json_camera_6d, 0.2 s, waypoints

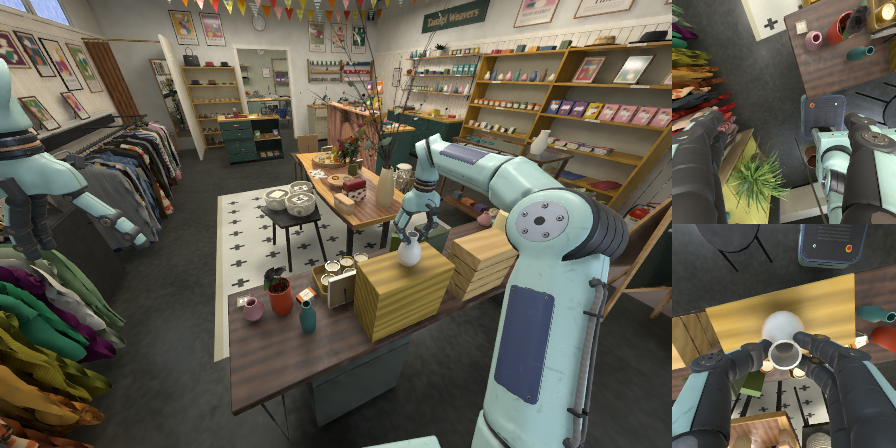R 259 42 759, 0 83 56, -99 7 -10, 22, tips 0 -25 176, 15 20 177, -15 20 177. L -494 38 448, 0 83 56, 99 -7 10, 152, tips 0 92 177, 15 -91 178, -15 -91 178. Camera 877, 0 -83 -56
{"right": {"position": [0.259, 0.042, 0.759], "rotation": [0.123, 0.551, -0.825, -0.992, 0.069, -0.102], "gripper": 0.022, "thumb": [0.000, -0.025, 0.176], "index": [0.015, 0.020, 0.177], "middle": [-0.015, 0.020, 0.177]}, "left": {"position": [-0.494, 0.038, 0.448], "rotation": [-0.123, -0.553, 0.824, 0.992, -0.069, 0.102], "gripper": 0.152, "thumb": [0.000, 0.092, 0.177], "index": [0.015, -0.091, 0.178], "middle": [-0.015, -0.091, 0.178]}}

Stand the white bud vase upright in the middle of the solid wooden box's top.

{"right": {"position": [0.259, 0.048, 0.762], "rotation": [0.122, 0.553, -0.824, -0.993, 0.070, -0.100], "gripper": 0.008, "thumb": [0.000, -0.012, 0.171], "index": [0.015, 0.010, 0.174], "middle": [-0.015, 0.009, 0.174]}, "left": {"position": [-0.495, 0.039, 0.447], "rotation": [-0.123, -0.553, 0.824, 0.992, -0.069, 0.102], "gripper": 0.152, "thumb": [0.000, 0.092, 0.177], "index": [0.015, -0.091, 0.178], "middle": [-0.015, -0.091, 0.178]}}
